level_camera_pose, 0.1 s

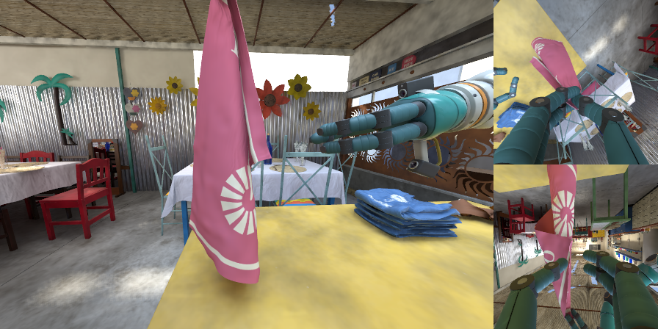R 111 3 232, -97 24 7, -7 0 -100, 22, tips 0 -20 145, 12 19 147, -12 19 147. L -32 -219 271, -15 88 46, -72 -42 55, 0, tips 0 2 145, 12 -2 147, -12 -4 147. Base. Head 0 10. Camera 1098, 0 17 98, 100 0 0
R528501308403524507493500400022t500500500i500500500m500500500 L492445318485588546428458555000t500500500i500500500m500500500 B500500500 E500500

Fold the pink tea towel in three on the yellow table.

Rt500500501 Lt500475484i500521489m500520489
